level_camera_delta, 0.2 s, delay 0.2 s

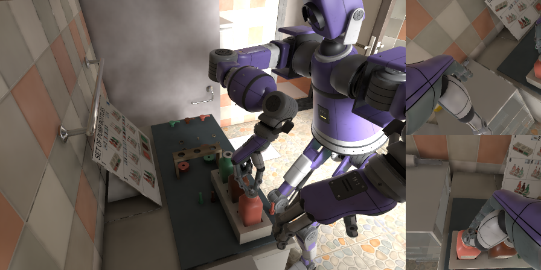R 104 492 455, 15 90 -40, -98 18 4, 3, tips 17 35 124, 16 61 125, 7 45 63, -10 43 56. L 169 373 242, 0 100 0, 100 0 -7, 96, tips 15 12 123, 21 -106 124, 4 -106 125, -13 -107 122. Base. Camera 1497, -3 57 82, 100 5 0

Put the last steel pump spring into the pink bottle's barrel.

R500504500501500513497t500511497i502489497m500500500r500500500 L500500500 B500500500
